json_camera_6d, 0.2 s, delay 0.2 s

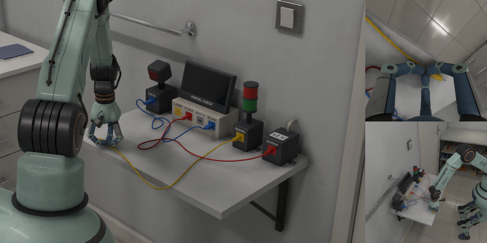R -234 72 1891, -1 91 42, -79 -27 55, 5, tips 0 -12 130, 9 3 131, -9 3 131. Base. Camera 1666, 1 -90 -43
{"arm": {"position": [-0.234, 0.072, 1.891], "rotation": [-0.614, 0.325, -0.719, -0.789, -0.268, 0.553], "gripper": 0.005, "thumb": [0.000, -0.012, 0.130], "index": [0.009, 0.003, 0.131], "middle": [-0.009, 0.003, 0.131]}, "base": [0.000, 0.000, 0.000]}

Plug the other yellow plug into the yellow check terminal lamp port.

{"arm": {"position": [-0.234, 0.064, 1.888], "rotation": [-0.614, 0.325, -0.719, -0.789, -0.268, 0.553], "gripper": 0.000, "thumb": [0.000, -0.010, 0.131], "index": [0.004, 0.002, 0.129], "middle": [-0.004, 0.003, 0.130]}, "base": [0.000, 0.000, 0.000]}
